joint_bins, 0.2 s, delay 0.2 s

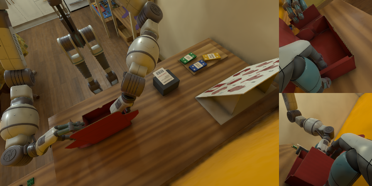R joints 26 22 -1 71 109 -88 -91, 622 -212 85, 11 76 -64, 9 63 77, 97, tips 22 -1 153, 30 116 155, 6 117 154. L joints 54 28 -60 84 72 -71 -49, 645 38 41, 1 15 -99, 1 99 15, 4, tips 22 -46 150, 30 -69 152, 7 -71 151. Torso joints 560. Base. Camera 952 35 688, -49 18 -85, 50 86 -11

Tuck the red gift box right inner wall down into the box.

130 125 127 129 129 129 131 208 128 128 128 128 128 128 128 128 128 128 128 128 128 128 128 128 0 128 128 128 128 128 128 128 128 128 128 128 128 128
